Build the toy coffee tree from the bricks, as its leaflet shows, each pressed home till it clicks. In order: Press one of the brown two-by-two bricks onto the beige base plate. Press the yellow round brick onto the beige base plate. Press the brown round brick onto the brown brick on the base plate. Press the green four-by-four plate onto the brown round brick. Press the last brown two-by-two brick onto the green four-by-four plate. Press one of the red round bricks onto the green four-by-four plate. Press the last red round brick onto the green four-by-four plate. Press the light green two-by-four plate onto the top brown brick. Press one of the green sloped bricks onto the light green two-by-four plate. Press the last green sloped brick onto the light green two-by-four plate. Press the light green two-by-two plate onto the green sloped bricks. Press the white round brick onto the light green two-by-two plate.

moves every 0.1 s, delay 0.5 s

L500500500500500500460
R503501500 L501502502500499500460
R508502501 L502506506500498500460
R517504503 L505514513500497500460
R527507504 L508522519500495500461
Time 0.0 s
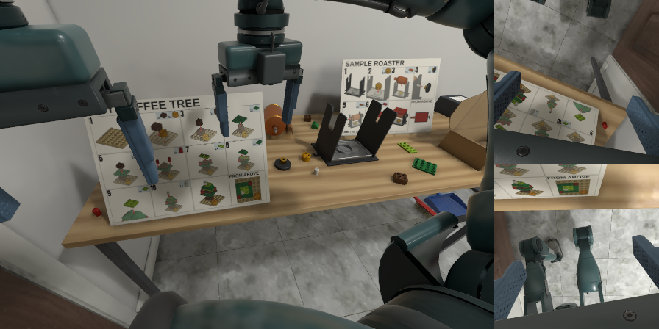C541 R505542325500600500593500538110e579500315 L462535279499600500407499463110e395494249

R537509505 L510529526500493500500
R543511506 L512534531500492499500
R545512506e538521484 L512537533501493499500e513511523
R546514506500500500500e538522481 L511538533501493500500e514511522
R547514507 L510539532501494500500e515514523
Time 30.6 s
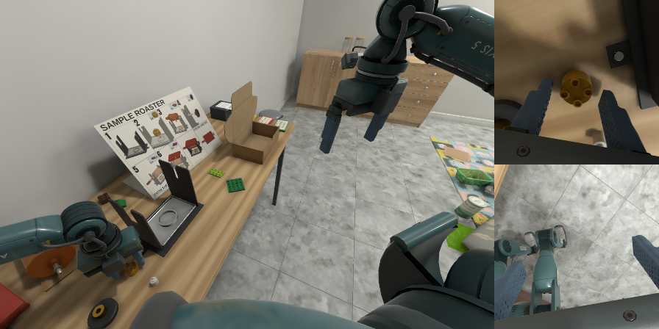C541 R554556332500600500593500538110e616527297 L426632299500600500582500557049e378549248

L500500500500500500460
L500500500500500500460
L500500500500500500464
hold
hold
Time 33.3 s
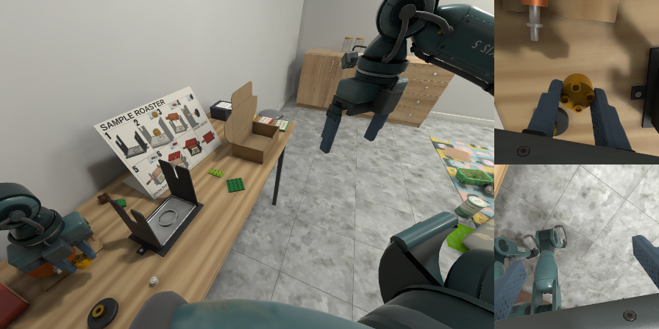C541 R554556332500600500593500538110e616526297 L405616297500600500568499573031e371541233

B489502553
B493502538
B497501519
B502502512
B508507522
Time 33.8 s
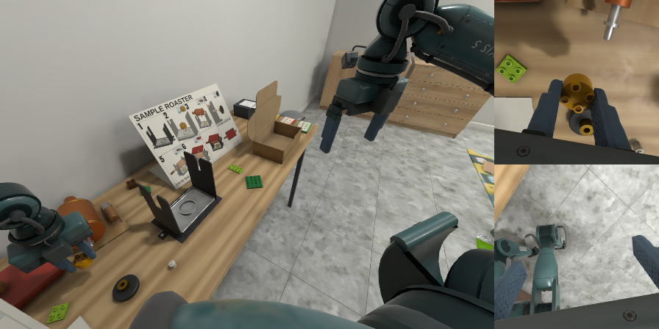C541 R554556332500600500593500538110e616526297 L405616297500600500568499573031e371541233

B514513540
B518519555
B520521562
B520520560
B517516550
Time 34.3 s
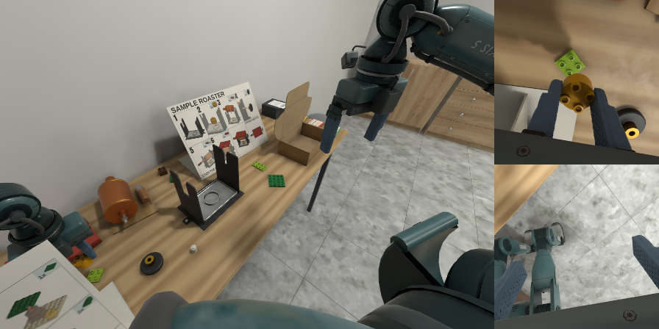C541 R554556332500600500593500538110e615526297 L405616297500600501568499573031e371541233

B511511534
hold
hold
hold
hold
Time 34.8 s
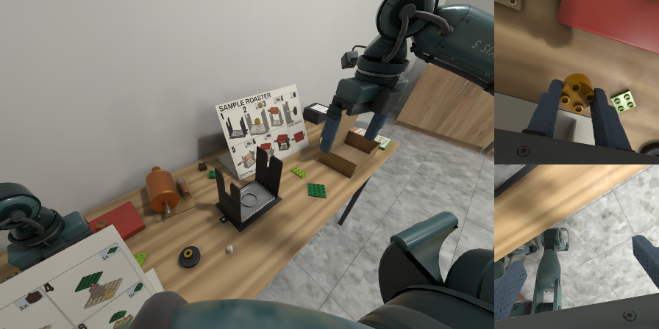C541 R554556332500600500593500538110e616526297 L405616297500600501568499573031e371541233

hold
hold
hold
L494501501500498500500
L486504501500495500500
